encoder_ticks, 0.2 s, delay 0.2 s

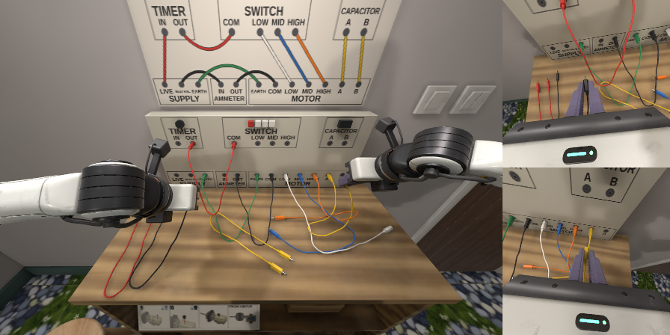R joints 106 65 -102 120 -117 67 -119, 553 -279 998, 64 1 -77, 1 -100 0, 12. L joints 88 51 -83 135 -127 91 -96, 476 179 984, 65 2 -76, 3 -100 0, 12. Torso joints 337. Base. Head 1 35. Camera 158 1 1324, 82 1 -57, 2 -100 0
3254,2784,889,3409,717,2805,695,12,3046,2627,1103,3587,598,3085,952,12,337,0,0,2048,2058,2446

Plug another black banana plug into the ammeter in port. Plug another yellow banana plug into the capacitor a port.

3325,2654,924,3225,838,2843,606,0,3029,2469,1077,3335,556,3010,888,0,337,0,0,2048,2058,2446
